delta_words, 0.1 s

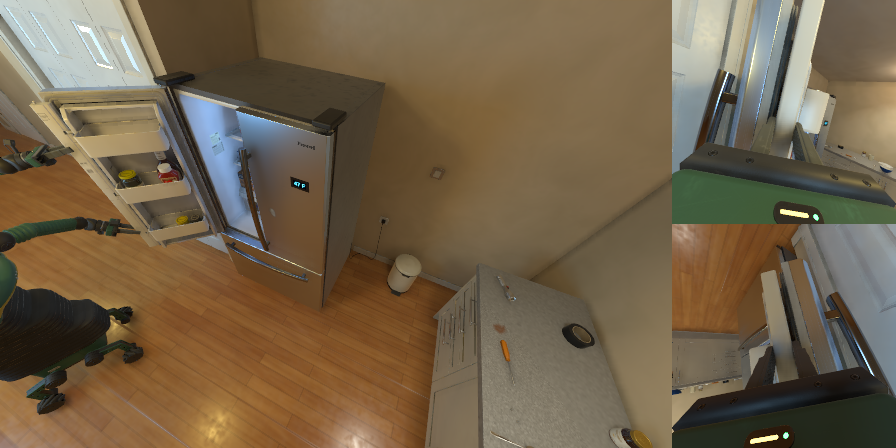R -1197 1185 972, 78 54 32, -38 0 92, 30. L -1194 610 974, 91 -20 37, 38 0 -92, 30. Base. Camera 2131, 6 72 69, 100 -8 0

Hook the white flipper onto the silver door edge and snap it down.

R up 1 near 2 close 30 L left 1 up 1 near 3 tipaway 0 close 29 B500500500
